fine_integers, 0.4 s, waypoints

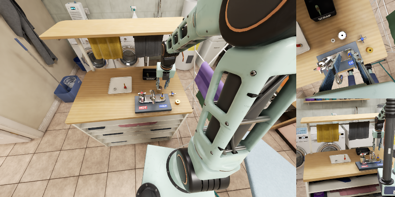R 475 123 162, 18 3 -98, 12 -99 -1, 39. Camera -8 145 645, 60 9 -80, 15 -99 0
47459,12285,16151,-31027,-1890,-2788,3940

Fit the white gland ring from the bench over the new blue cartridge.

52471,17458,10631,-30976,4657,-1034,3946
